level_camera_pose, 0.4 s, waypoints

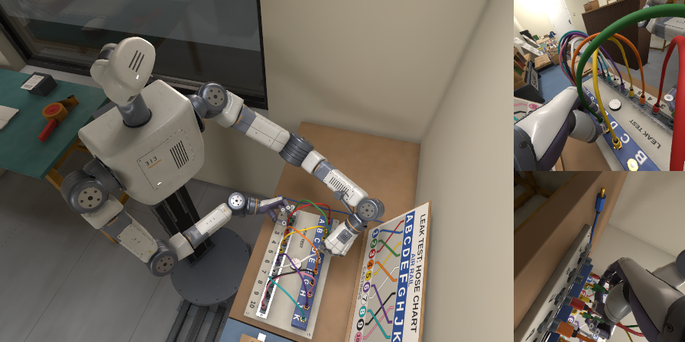R 42 1139 586, 72 28 -63, 66 0 75, 2, tips 17 34 106, 18 57 108, 7 46 62, -10 43 55, -23 42 50. L 134 1109 471, -35 92 16, 59 9 80, 2, tips 14 -33 124, 16 -57 125, 7 -45 63, -10 -43 56, -22 -42 51. Base. Camera 1203, -7 81 58, 100 8 0
R510785396572528437566500575002t500500500i500500500m500500500r500500500l500500500 L534777368465592516559509580002t500500500i500500500m500500500r500500500l500500500 B500500500

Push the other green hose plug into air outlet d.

R510785397572528437566500575000t502513493i503486492r500500501l501501500 L534778368465592516559509580000t502483495i503517493r500501500
